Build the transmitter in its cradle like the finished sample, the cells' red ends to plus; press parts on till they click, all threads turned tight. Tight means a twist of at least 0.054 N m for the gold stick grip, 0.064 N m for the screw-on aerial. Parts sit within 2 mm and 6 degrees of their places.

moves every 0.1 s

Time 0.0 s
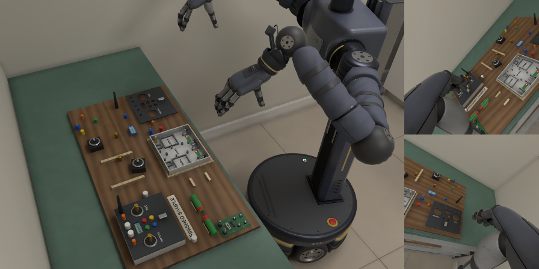C544 R499675564500600500401500485096t515488623i521606624m504606625r487607622l472604602e531649646 L528674458500600500599500515096t515512623i521394624m504394625r487393622l472396602e603668415

hold
B500500506
B500500521
L501500499 B500500539
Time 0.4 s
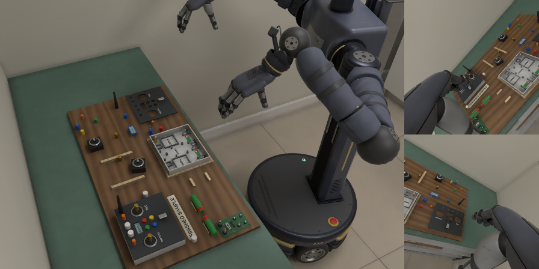C544 R498675560500600500402500481096t515488623i521606624m504606625r487607622l472604602e528649643 L532674454500600500598500519096t515512623i521394624m504394625r487393622l472396602e606668414

R501500497 B500500553
B500500558
L501500499 B500500553
B500500540
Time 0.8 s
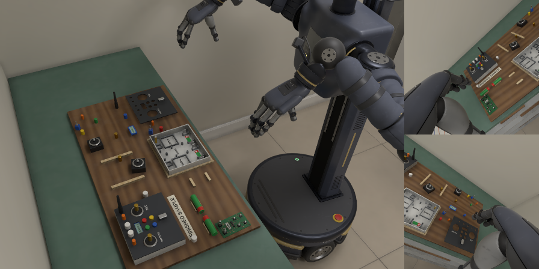C544 R500675538500600500406500465096t515488623i521606624m504606625r487607622l472604602e515649626 L550674439500600500594500535096t515512623i521394624m504394625r487393622l472396602e630668413

B500500521
R499500503 B504500505
L498500502 B514500498
B528500498
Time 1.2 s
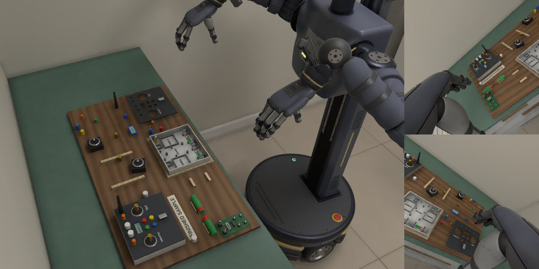C544 R497674535499600500407500463096t515488623i521606624m504606625r487607622l472604602e510649621 L550673437499600500593501537096t515512623i521394624m504394625r487393622l472396602e633668412

B540500499
B550500500
B557500500
B560500501
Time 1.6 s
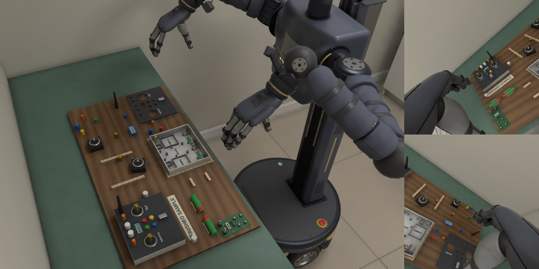C544 R475675526500600500407500463096t515488623i521606624m504606625r487607622l472604602e491649614 L528674428500600500593500537096t515512623i521394624m504394625r487393622l472396602e613668405

B560500501
B557500500
B550500500
R501499501 B540500500
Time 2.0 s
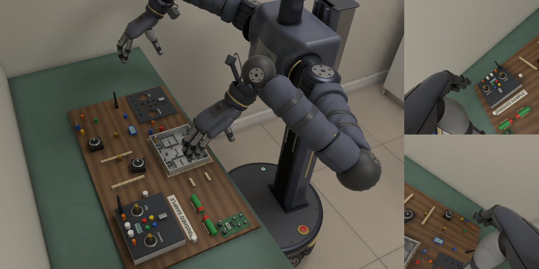C544 R452675517500600500407501463096t515488623i521606624m504606625r487607622l472604602e468649605 L505675419500600500593500537096t515512623i521394624m504394625r487393622l472396602e590668396

B528500500
B514500500
B503500506
B499500519
